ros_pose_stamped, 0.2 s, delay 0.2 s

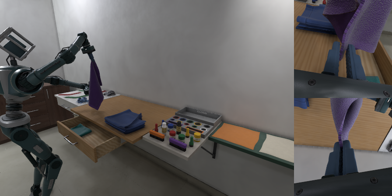R 548 -222 1337, 32 -2 -95, -29 95 -12, 3. L 560 -151 1001, -11 -97 -22, -99 11 0, 12. Base. Camera -189 -1526 1403, 71 64 -29, 66 -75 -1
right_pose: {position: {x: 0.5476, y: -0.2216, z: 1.3372}, orientation: {x: -0.153, y: 0.974, z: -0.034, w: 0.161}}
right_gripper: {position: 0.0027}
left_pose: {position: {x: 0.5599, y: -0.1508, z: 1.0012}, orientation: {x: 0.519, y: -0.582, z: 0.416, w: 0.468}}
left_gripper: {position: 0.0125}
base: {forward: 0.0000, left: 0.0000, turn_left: 0.000}

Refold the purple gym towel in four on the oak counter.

right_pose: {position: {x: 0.5476, y: -0.2217, z: 1.3375}, orientation: {x: -0.154, y: 0.974, z: -0.034, w: 0.161}}
right_gripper: {position: 0.0014}
left_pose: {position: {x: 0.5599, y: -0.1507, z: 1.0013}, orientation: {x: 0.520, y: -0.581, z: 0.416, w: 0.468}}
left_gripper: {position: 0.0065}
